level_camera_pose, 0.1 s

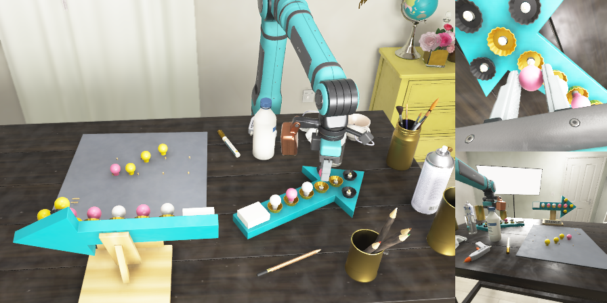R 251 748 904, 0 100 0, -15 0 -99, 27. Camera 834, 0 60 80, 100 0 0
R563687476500600500485500401027

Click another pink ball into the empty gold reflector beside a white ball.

R562687476500600500485500401021
